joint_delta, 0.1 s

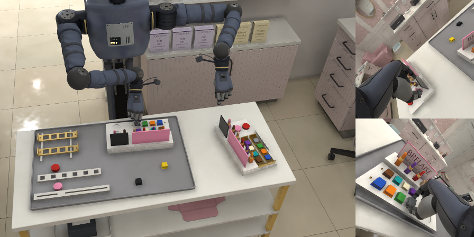R joints 82 0 -118 115 -142 100 -54, 387 33 49, 10 -12 -99, 99 -6 11, 10, tips 15 29 124, 15 63 125, 7 45 62, -10 42 56, -22 42 51. L joints 89 92 -92 122 70 -54 31, 460 390 198, 1 0 -100, -100 10 -1, 21, tips 15 -22 124, 15 -72 125, 6 -44 74, -10 -40 66, -21 -39 60. Torso joints 757. Base. Camera 1764 -155 1468, -68 19 -71, 22 97 5

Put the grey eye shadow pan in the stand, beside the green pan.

R495504494500489493507490t501513496i502489497m500500500r499500501l500500500 L500500500500500500500501t500500500i500501500m500500500r500500499l500500500 B500500500
